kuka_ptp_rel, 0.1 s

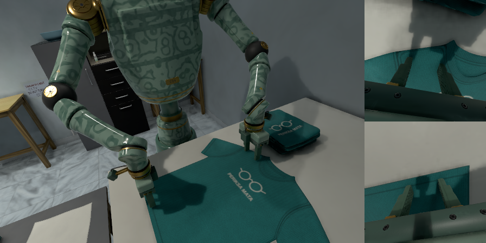R joints 46 34 -79 74 77 -76 -24, 427 -233 773, 0 -1 -100, -100 0 0, 50. L joints 40 27 -69 73 72 -85 -22, 424 193 772, -1 0 -100, 100 0 -1, 50. Torso joints 440. Base. Camera 878 -210 1311, -81 25 -53, 37 92 -14

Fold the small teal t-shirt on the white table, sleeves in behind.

R: PTP_REL {A1 -0.10, A2 -0.26, A3 0.01, A4 -0.55, A5 -0.13, A6 0.31, A7 -0.33}
L: PTP_REL {A1 0.01, A2 -0.07, A3 0.00, A4 -0.19, A5 -0.04, A6 0.11, A7 -0.13}
